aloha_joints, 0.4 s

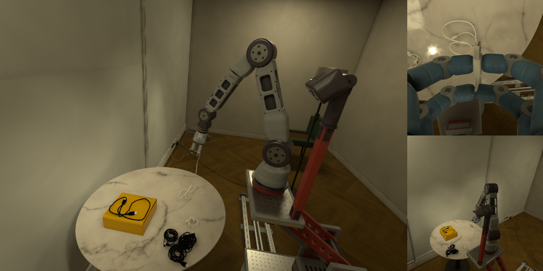R joints 21 16 135 2 17 70, 622 -147 299, 19 -6 -98, -4 -100 6, 3, tips 18 -7 128, 18 12 129, -18 5 131, -18 -7 131. Torso joints 513. Base. Camera 499 826 835, 8 -92 -39, -99 -13 9
[0.359, 0.287, 2.351, 0.027, 0.302, 1.218, 0.02, 0.018, -0.007, 0.128, 0.018, 0.012, 0.129, -0.018, 0.005, 0.131, -0.018, -0.007, 0.131, 0.513, 0.000, 0.000, 0.000]

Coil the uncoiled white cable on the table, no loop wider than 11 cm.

[0.318, 0.038, 2.333, -0.020, 0.383, 1.305, 0.00, 0.018, -0.003, 0.126, 0.018, 0.004, 0.124, -0.018, -0.009, 0.122, -0.018, 0.007, 0.122, 0.513, 0.000, 0.000, 0.000]
